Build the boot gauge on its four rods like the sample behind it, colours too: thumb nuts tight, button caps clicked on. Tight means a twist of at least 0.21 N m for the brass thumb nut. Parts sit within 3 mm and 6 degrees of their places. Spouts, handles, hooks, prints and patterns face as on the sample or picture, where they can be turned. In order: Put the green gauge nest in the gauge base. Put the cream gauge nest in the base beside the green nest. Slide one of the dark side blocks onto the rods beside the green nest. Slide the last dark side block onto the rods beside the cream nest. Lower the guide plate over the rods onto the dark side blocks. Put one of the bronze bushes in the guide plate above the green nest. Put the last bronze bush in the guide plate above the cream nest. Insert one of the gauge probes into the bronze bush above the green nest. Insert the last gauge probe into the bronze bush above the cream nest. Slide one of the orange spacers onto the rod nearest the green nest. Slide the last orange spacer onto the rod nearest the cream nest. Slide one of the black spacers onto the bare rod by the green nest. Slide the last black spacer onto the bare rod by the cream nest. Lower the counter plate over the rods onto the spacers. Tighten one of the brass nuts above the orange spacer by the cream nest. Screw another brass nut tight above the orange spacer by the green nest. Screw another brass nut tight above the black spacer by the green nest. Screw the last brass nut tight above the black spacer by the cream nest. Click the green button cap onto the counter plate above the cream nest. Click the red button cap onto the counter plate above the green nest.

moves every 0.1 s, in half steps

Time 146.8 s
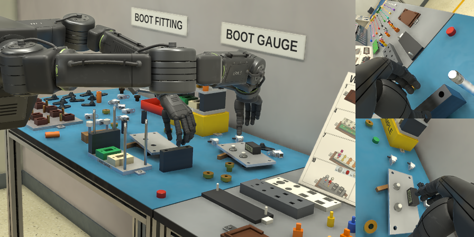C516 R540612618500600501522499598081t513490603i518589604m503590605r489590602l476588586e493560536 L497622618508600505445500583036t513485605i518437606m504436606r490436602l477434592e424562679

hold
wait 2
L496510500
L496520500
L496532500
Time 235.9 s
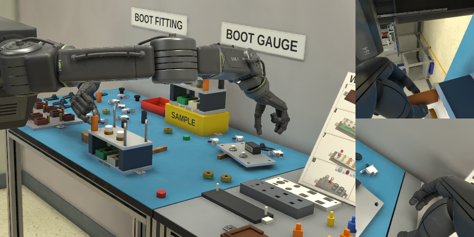C516 R558613615500600500592500539042t513512604i520566606m505567606r492534555l482533550e494557543 L441617639559561447565504576009t512476604i513446605m506462553r492465547l482465543e368575713

Lt500502500i500498500
Lt500506500i500494500m500500501r500500501l500500501
Lt500507500i500493500m500501505r500502502
Lt500506500i500494500r500501505l500501503
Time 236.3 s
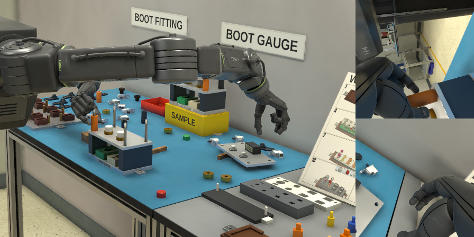C516 R558613615500600500592500539042t513512604i520566606m505567606r492534555l482533550e494557543 L441617639559561447565504576016t512480604i513441605m506462554r492465548l482465543e368575713

Lm500500505l501502505
Lm500500505r500500503
Lr500500502l500500503
Lm500501503l500500501
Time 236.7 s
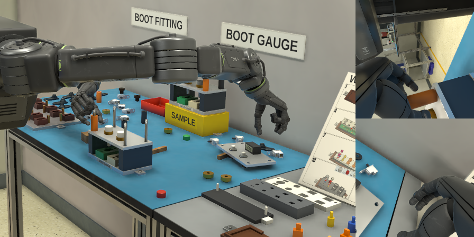C516 R558613615500600500592500539042t513512604i520566606m505567606r492534555l482533550e494557543 L441617639559561447565504576020t512483604i513438605m506463561r492466553l482467548e368575713

Lr500500502l500500502
hold
L491490505r500500502
L480476514e477484504
L476464526e468478505
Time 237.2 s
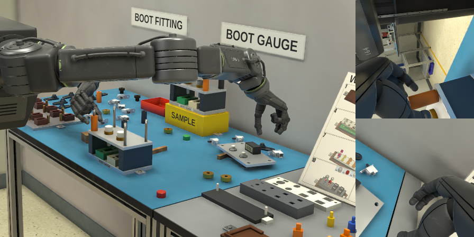C516 R558613615500600500592500539042t513512604i520566606m505567606r492534555l482533550e494557543 L440616640559561447565504576020t512484604i513438605m506464562r492466555l482467550e367575713

L480456533498500501500e468476505
L487458552493490511500e463480503
L490464585484476528500
L490472613477462544500
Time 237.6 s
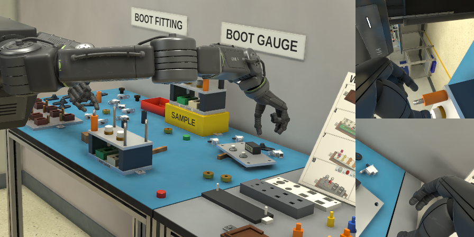C516 R558613615500600500592500539042t513512604i520566606m505567606r492534555l482533550e494557544 L438609648558563447561510579020t512484604i513438605m506464562r492466555l482467550e360571714

L489482627472452551500
L487490628471444557500
L488496625471440557500
L489498623471438557500e458490495
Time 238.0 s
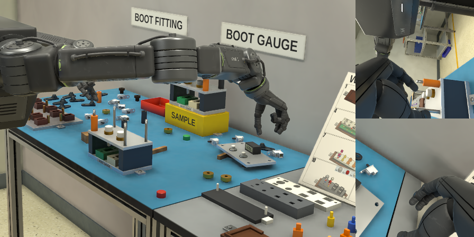C516 R558613615500600500592500539042t513512604i520566606m505567606r492534555l482533550e494557543 L436607670552571453528538588020t512484604i513438605m506464562r492466555l482467550e350570713

L489502620474436555500
L489502620476434554500
L490504617478432553500
L490506617478430550500
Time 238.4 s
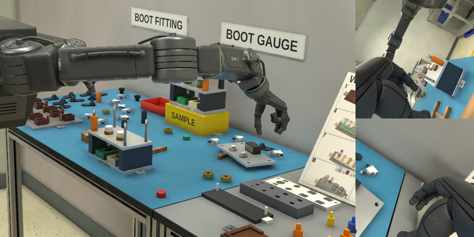C516 R558613615500600500592500539042t513512604i520566606m505567606r492534555l482533550e494557544 L434608690544580460481552583020t512484604i513438605m506464562r492466555l482467550e343569712

L489506616480430549500
L489506616483428547500
L491506614484426544500
L491508614486424543500
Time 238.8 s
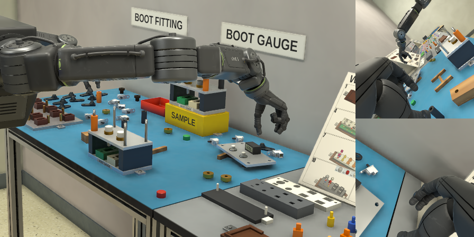C516 R558613615500600500592500539042t513512604i520566606m505567606r492534555l482533550e494557544 L432610710536587467437549560020t512484604i513438605m506464562r492466555l482467550e338568711

L491508614488422542500
L491510614491422540500
L491510614493420539500
Re500504504 L493510613496420537500e505482501
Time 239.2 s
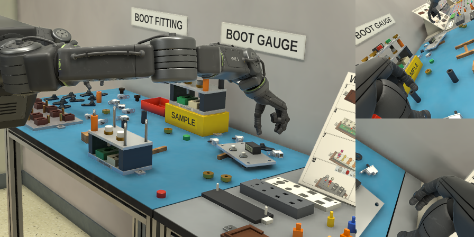C516 R558613615500600500592500539042t513512604i520566606m505567606r492534555l482533550e494557544 L431612730527593474408533522020t512484604i513438605m506464562r492466555l482467550e336567710

L491510614498418536500
L492510616500418532500
L492512616502418531500
L493512618504418530500
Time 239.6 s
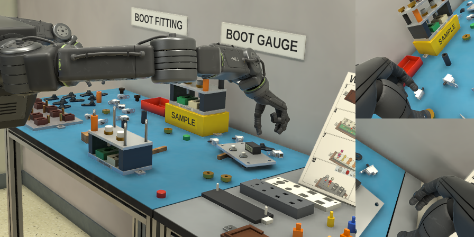C516 R558613615500600500592500539042t513512604i520566606m505567606r492534555l482533550e494557543 L429614749518597482404514477020t512484604i513438605m506464562r492466555l482467550e338564711

L493514618506416529500
L492514621509416527500e568476513
L493518622511414526500e587474514
L492518628513416522500e605480513
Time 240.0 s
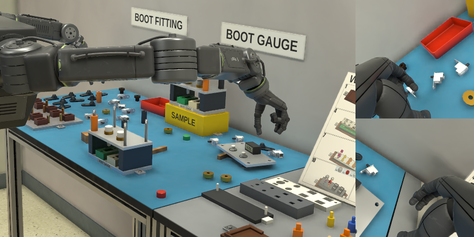C516 R558613615500600500592500539042t513512604i520566606m505567606r492534555l482533550e494557543 L427617767510599489420501440020t512484604i513438605m506464562r492466555l482467550e348561713

L491522631515420521500e625496508
L494526615515436517500e626516500
Re500496507 L495528586512458512500e606530498
L498524552e578532494
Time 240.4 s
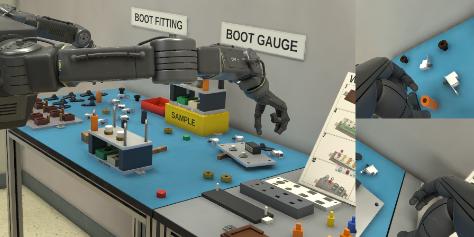C516 R558613615500600500592500539042t513512604i520566606m505567606r492534555l482533550e494557543 L425621788501600497453498412020t512484604i513438605m506464562r492466555l482467550e366562714

L500516523
hold
hold
hold
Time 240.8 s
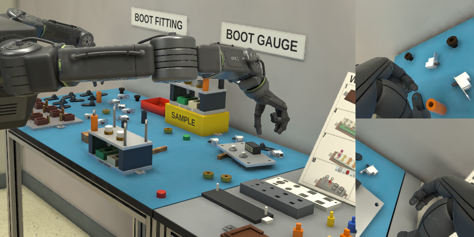C516 R558613615500600500592500539042t513512604i520566606m505567606r492534555l482533550e494557543 L425624793500600499458499409020t512484604i513438605m506464562r492466555l482467550e371564713

hold
hold
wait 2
L499496494
hold
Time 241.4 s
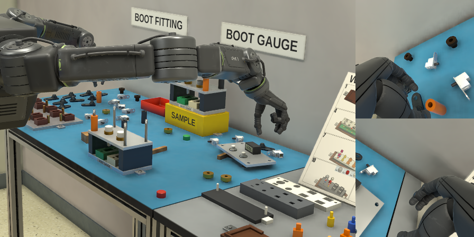C516 R558613615500600500592500539042t513512604i520566606m505567606r492534555l482533550e494557544 L426624793500600500457500410020t512484604i513438605m506464562r492466555l482467550e371564713

hold
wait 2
Lt500503501i500496501m499500504
Lt500511502i502487502m499495520
Lt500520501i504480501m499476537
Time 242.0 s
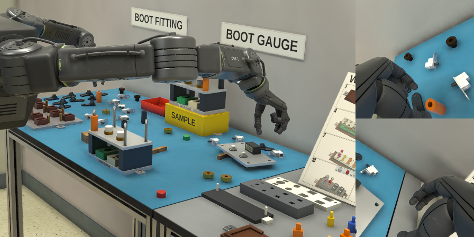C516 R558613615500600500592500539042t513512604i520566606m505567606r492534555l482533550e494557544 L425624793500600500457500409027t512488605i513432606m506464569r492466555l482467550e371564713

Lt501522498i505479498m498456536
Lt501516497i505486497m500458522
Lm502471506
Li502497499m502484500
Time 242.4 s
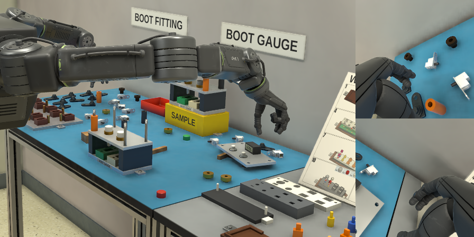C516 R558613615500600500592500539042t513512604i520566606m505567606r492534555l482533550e494557544 L425624793500600500457500409080t513509604i519413605m504419606r492466555l482467550e371564713

hold
hold
hold
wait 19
Lt500496501i500501500m500502500
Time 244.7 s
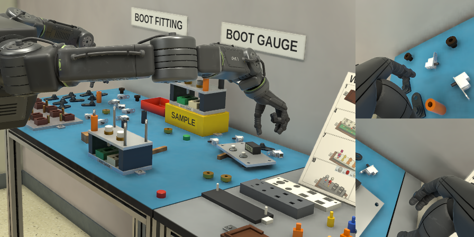C516 R558613615500600500592500539042t513512604i520566606m505567606r492534555l482533550e494557544 L425624793500600500457500409080t513510603i520412605m505410605r492466555l482467550e371564713

Lt500489501i500507500m500508500
Lt500484501i500512500m500513500
Lm500513500
Lt500489500i500510500m500513501
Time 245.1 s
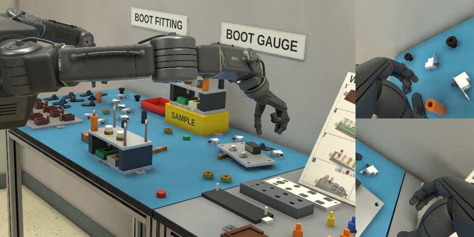C516 R558613615500600500592500539042t513512604i520566606m505567606r492534555l482533550e494557544 L425624793500600500457500409057t513495605i519425605m505424605r492466555l482467550e371564713

Lt500488500i500512500m500512500
Lt500493500i500512500m500511500
Lt500495500i500504500m500505500
Lt499500500m500501500
Lt500494499i500502499m500502499r500500499l500500499
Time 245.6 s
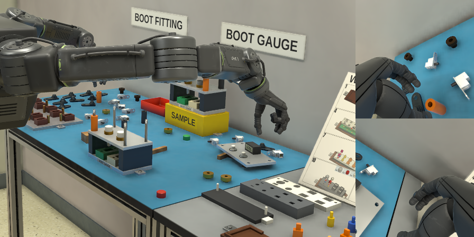C516 R558613615500600500592500539042t513512604i520566606m505567606r492534555l482533550e494557544 L425624793500600500457500409038t513486605i519435605m505435605r492466555l482467550e371564713

Lt500498500i500503500m500502500r499500500l500501500
Lt500496500i500503500m500503500l501500500
L498498497t500501500i500499500m500500501l500500501
L498508497i501500500m501500500
L498522497502498499500m500499500
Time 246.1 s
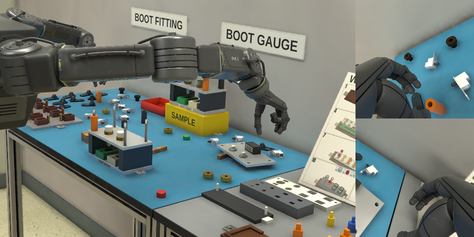C516 R558613615500600500592500539042t513512604i520566606m505567606r492534555l482533550e494557544 L425624793500600500457500409033t513483604i520437605m505437605r491466555l482467550e371564713

L499536498m500501500
L499544498t500499500i500501500
L500540496t500496500i500505500m500505500
L500530496m500505500
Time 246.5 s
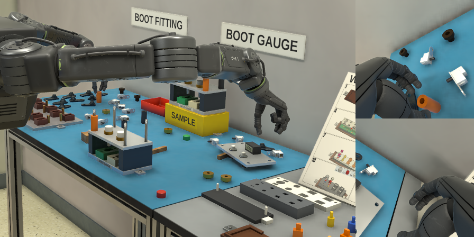C516 R558613615500600500592500539042t513512604i520566606m505567606r492534555l482533550e494557544 L426631793500600500458500409031t513483604i520439605m505439605r491466555l482467550e372568713

L498518497t500496500i500505500m500505500
Lt500496500i500505500m500505500
Li500505500m500505500
Lt500496500i500505500m500505500
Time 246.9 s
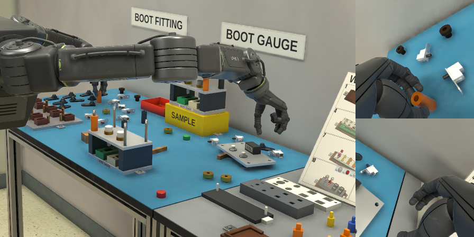C516 R558613615500600500592500539042t513512604i520566606m505567606r492534555l482533550e494557544 L425634793500600500458500409020t513478604i520445605m505445605r491466555l482467550e373569713

Lt500496500i500505500m500505500
Lt500496500i500505500m500505500
Lt500501500i499505500m500506500
Lt500496499i499502499m500502499l501500499
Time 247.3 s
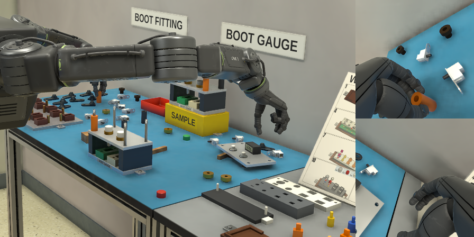C516 R558613615500600500592500539042t513512604i520566606m505567606r492534555l482533550e494557544 L426634793500600500458500409014t513476605i521450606m505450606r491466555l482467550e373569713

Lt501487496i499504498m500504497r500500498l501500498
Lt502480493i499506497m499505496
Lt502481494m499507496r500500497l501500498
Li498509497m499508496l501500498
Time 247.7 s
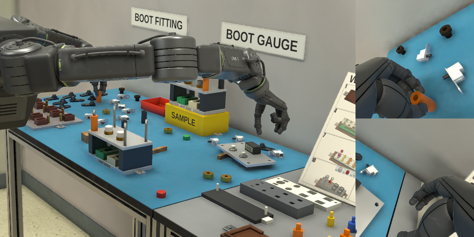C516 R558613615500600500592500539042t513512604i520566606m505567606r492534555l482533550e494557544 L426634793500600500458500409011t513474604i520450605m505450605r491466554l482467549e373569713

Lt501484495r500500498
Lr500500498l500500498
Lr500500498l500500498
L498494497
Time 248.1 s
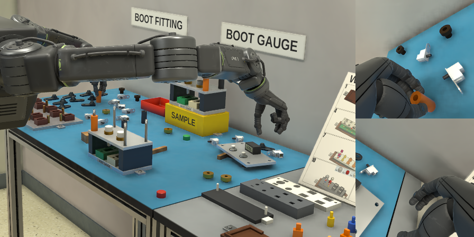C516 R558613615500600500592500539042t513512604i520566606m505567606r492534555l482533550e494557544 L426634793500600500458500409011t513474604i520450605m504450605r491467551l482467546e373569713

L500486496r500500498l500500498
L499472494
L501456486
L504440460r500499498l500499499
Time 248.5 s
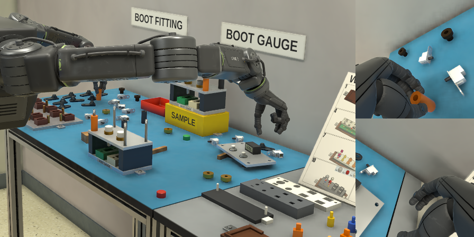C516 R558613615500600500592500539042t513512604i520566606m505567606r492534555l482533550e494557544 L426630793500600500458500409011t512474604i520450605m504450605r492467549l482467544e371567713

L512428430500504500500
L520426396499506498500e417452505
L525430374499508498500e416466499
L529436360500510500500
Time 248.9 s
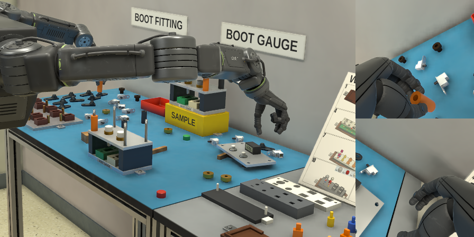C516 R558613615500600500592500539042t513512604i520566606m505567606r492534555l482533550e494556544 L429619779500600500456501410011t512474604i520450605m504450605r492466548l482466543e358558714

L530442354500512500500
L532448349498512501500
L532454346498514501500
L532460346498514501500
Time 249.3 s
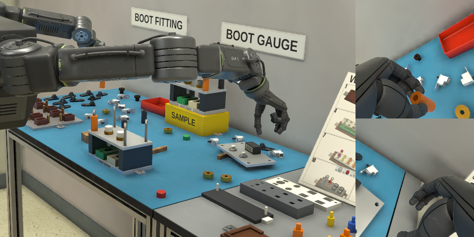C516 R558613615500600500592500539042t513512604i520566606m505567606r492534555l482533550e494557544 L433612758500600501451501413011t512474604i520450605m504450605r492466548l482466543e349556713

L532462346498514501500e501480497
L532466346497514499500e511476498
L532466346497514499500e527470498
L531470345498514501500e538464498
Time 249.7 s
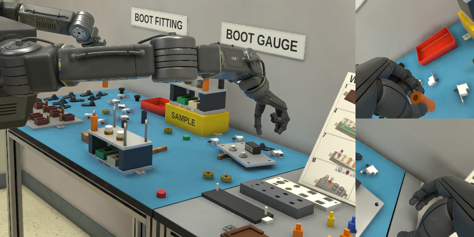C516 R558613615500600500592500539042t513512604i520566606m505567606r492534555l482533550e494557544 L439605733501600501445502417011t512474604i520450605m504450605r492466548l482466543e349552712

L531472345498514501500e549460497
L531474345498514501500e564460495
L531476345498514501500e575446489
L531476345498514501500e586428477
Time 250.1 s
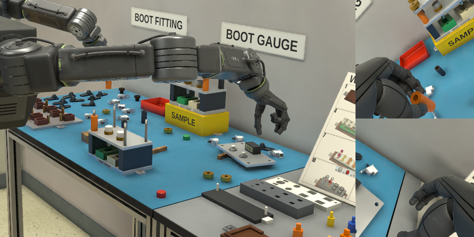C516 R558613615500600500592500539042t513512604i520566606m505567606r492534555l482533550e494557544 L445600705501600501438502422011t512474604i520450605m504450605r492466548l482466543e358546712

L532478342497516502500e596410462
L532478342498516501500e603398446
L531480345498514501500e608400432
L531482345498514501500e608400415
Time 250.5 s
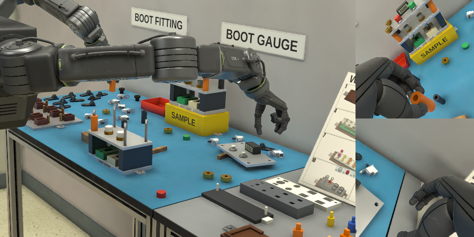C516 R558613615500600500592500539042t513512604i520566606m505567606r492534555l482533550e494556544 L450597680501600501431501427011t512474604i520450605m504450605r492466548l482466543e374530704

L530484346498514501500e608418408
L530486343498514501500e604426397
L530488343498514501500e599436388
L532490342498514501500e595454386
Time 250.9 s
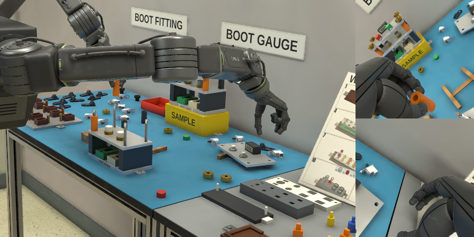C516 R558613615500600500592500539042t513512604i520566606m505567606r492534555l482533550e494557544 L456594654501600501426501433011t512474604i520450605m504450605r492466548l482466543e391516688

L532492342498514501500e591472391
L532494342498514501500i498510496m501507497r500499499l500499499e588488393
L531500345497512499500e585500392
L531506347497512499500e589524406
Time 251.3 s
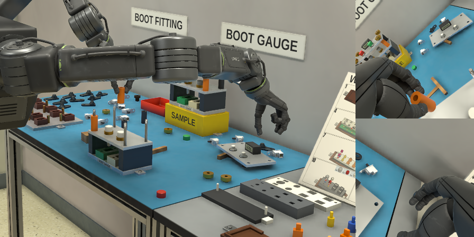C516 R558613615500600500592500539042t513512604i520566606m505567606r492534555l482533550e494557544 L461593632500600501422501438011t512474604i520450605m505450605r492465547l481465543e405512669

L526516359497510499500e590552428
L518526392e582568454
L511532428e563566477
Le538546489
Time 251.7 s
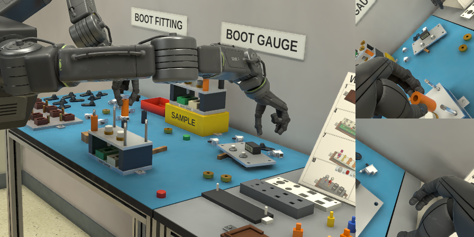C516 R558613615500600500592500539042t513512604i520566606m505567606r492534555l482533550e494556544 L466596610500600501419501442011t512474604i520451605m506450605r492465547l481465542e419521659

L500512484
L497502495
hold
hold
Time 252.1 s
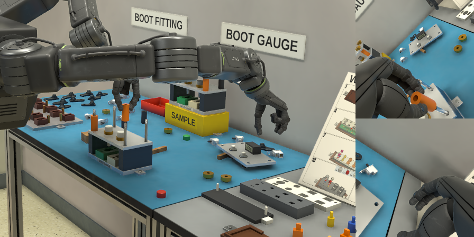C516 R558613615500600500592500539042t513512604i520566606m505567606r492534555l482533550e494556544 L466598608501600500419501442011t512474604i520451605m506450605r492465547l481465542e421523658

hold
hold
L497500502
L496500505
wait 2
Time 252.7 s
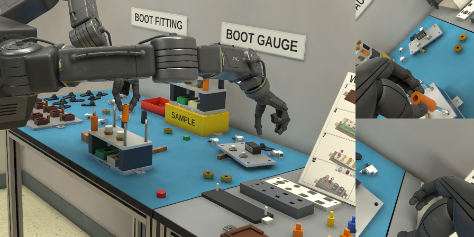C516 R558613615500600500592500539042t513512604i520566606m505567606r492534555l482533550e494557544 L466598608501600500419501442011t512474604i520451605m506450605r492465547l481465542e421524659

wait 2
L497500502
L497504502
L497508502
L498510501
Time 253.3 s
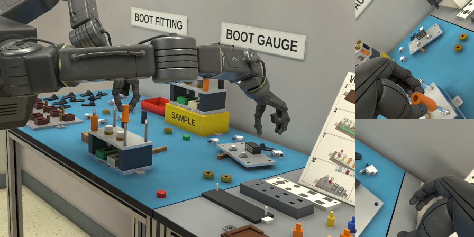C516 R558613615500600500592500539042t513512604i520566606m505567606r492534555l482533550e494557544 L466599608501600500419501442011t512474604i520451605m506450605r492465547l481465542e421524659

L498510501t503483494i498509497m499508497r500499500
L498512501
L497512502
L496512500e509516507
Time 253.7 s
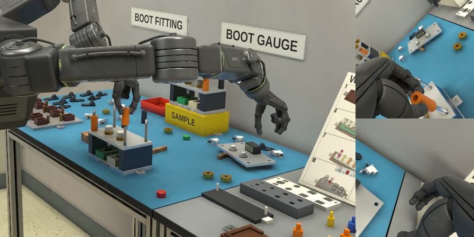C516 R558613615500600500592500539042t513512604i520566606m505567606r492534555l482533550e494557544 L466601609501600500419501442011t513474604i520450605m505450605r492464547l481465542e422525659

L496512500e510520508
L497512499e511520507
L498510501
hold
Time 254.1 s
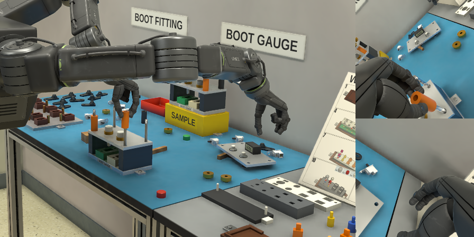C516 R558613615500600500592500539042t513512604i520566606m505567606r492534555l482533550e494556544 L466603609501600500419501442011t513474604i520450605m505450605r492464547l481465542e423528660

hold
hold
hold
L497506499
L497516499
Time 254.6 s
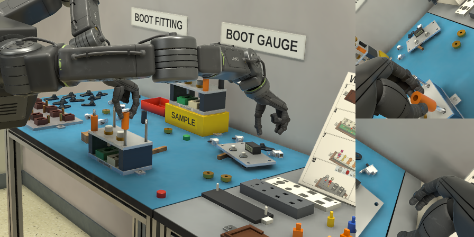C516 R558613615500600500592500539042t513512604i520566606m505567606r492534555l482533550e494556544 L466604609501600500419501442011t513474604i520450605m505450605r492464547l481465542e423528660

L497528499
L497536502
L497540502e515534503
L497540502
